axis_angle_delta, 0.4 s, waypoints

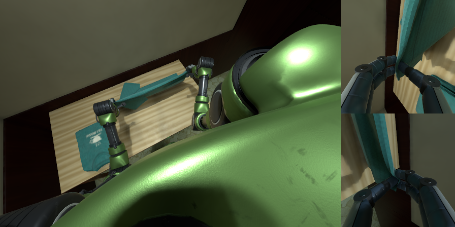R 553 -483 270, 81 -5 -59, 58 -3 81, 0, tips 0 -9 144, 12 3 146, -12 3 146. L 587 122 269, 81 -5 -59, -59 4 -81, 0, tips 0 7 145, 12 -10 147, -12 -10 147. Base. Camera 81 -31 975, 31 -19 -93, -52 -85 0

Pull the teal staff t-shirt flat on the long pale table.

right position: -0.3 0.0 -0.1; thumb: 0.0 2.6 -1.6; index: 0.0 -2.0 -1.2; middle: 0.0 -2.1 -1.2
left position: -0.4 0.1 -0.2; thumb: 0.0 -2.9 -1.9; index: 0.0 2.3 -1.2; middle: 0.0 2.4 -1.2
